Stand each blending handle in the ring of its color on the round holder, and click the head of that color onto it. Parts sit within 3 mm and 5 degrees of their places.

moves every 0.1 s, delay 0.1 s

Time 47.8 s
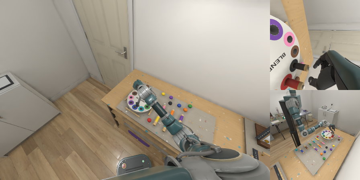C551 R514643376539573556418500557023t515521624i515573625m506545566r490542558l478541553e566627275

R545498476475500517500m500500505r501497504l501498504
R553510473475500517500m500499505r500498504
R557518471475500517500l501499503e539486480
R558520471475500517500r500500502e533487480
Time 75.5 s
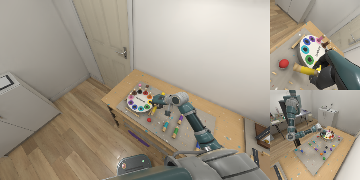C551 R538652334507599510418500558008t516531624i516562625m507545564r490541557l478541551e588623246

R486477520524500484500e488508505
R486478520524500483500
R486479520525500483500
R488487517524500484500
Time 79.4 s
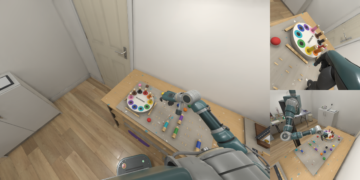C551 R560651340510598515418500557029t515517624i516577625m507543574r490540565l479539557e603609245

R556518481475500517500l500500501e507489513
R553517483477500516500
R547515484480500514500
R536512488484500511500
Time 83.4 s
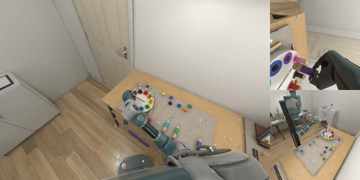C551 R493641349549552570418500558009t515529624i515561625m507545563r490543556l478542551e552637255

R499515499t501511497i502489497m500500499r500501499e508499502
R501506499t500507498i500493498l500500499
Rt500506499i500494499m499500500l500499500
R499500499i500494498m499500502r500499501l500499501
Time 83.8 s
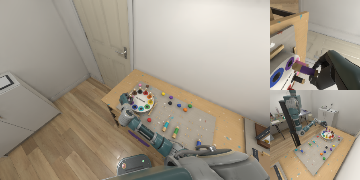C551 R490646349551544574418500557009t515529624i516561625m507545563r490543556l478542551e551637255

R499500499m500500502
R500502500500500502500
R500504500501500503500
R500509499
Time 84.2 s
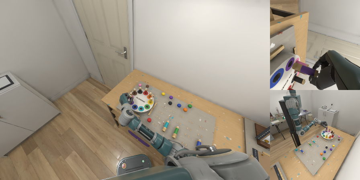C551 R490647350550545574418499557009t515529624i515562625m507544564r490542558l478541552e552637254

R499513499500500501500
R499516499
R499516499
R499515498
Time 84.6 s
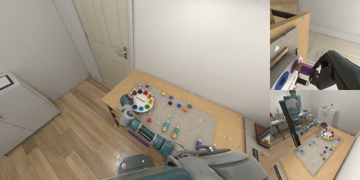C551 R490651350550545574418497557009t515529624i515562625m507545565r490542558l478541552e552637253

R499511498
R499506499
hold
hold
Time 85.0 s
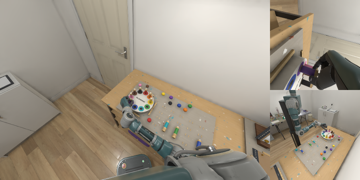C551 R490656349550545574418497557009t515529624i515562625m507545565r490542558l478541552e552638252

hold
Rt500503499i500497499
R500500499t501500500i500499500
Rt500499500i500501500
R500499499t500498500i500502500
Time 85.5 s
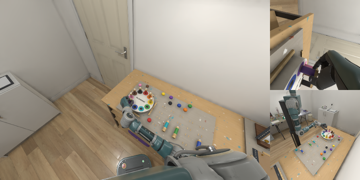C551 R490656350550545574418497557011t515528624i515563626m507545565r490542558l478541552e552638252

R500488499496500503500t500498500i500502500
R503476499491500506500t500497500i500503500
R512468499485500510500t500492500i500509500m500499503r500499502l500499502
R523470497481500513500t500490500i499512500m500499505r500497504l501498503
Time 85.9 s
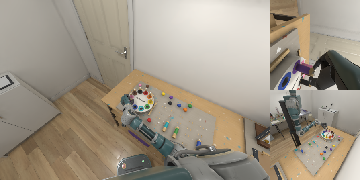C551 R491651349547554570418497557015t515525624i515566625m507545565r490542558l478541552e553637254

R538480495478500515500m500500506r500499506l501498503
R551495492476499516500i500505500m499500506l501498503
R560506491475499516500r500501503
R563511489475499516500r500500502l500500502
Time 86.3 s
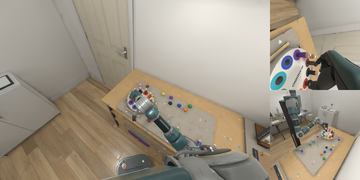C551 R508646347532582548418498557029t514516624i515577626m506544572r490541564l479538556e565633257

R563513486475500517500m500500501r500500502
R563513482475500517500l500500501
R562513476475500517500l501500501e548466481
R560513471475499516500e538470478
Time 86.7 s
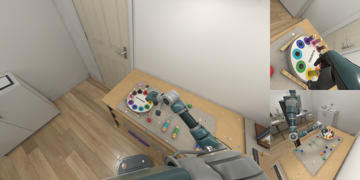C551 R533651340510598517418499558030t515516624i515577626m506544574r490541566l478538558e589621253

R557514466475499516500l500501501e528475477
R554513462476500516500e521479478
R552513459477500516500e515484479
R551514457477500515500
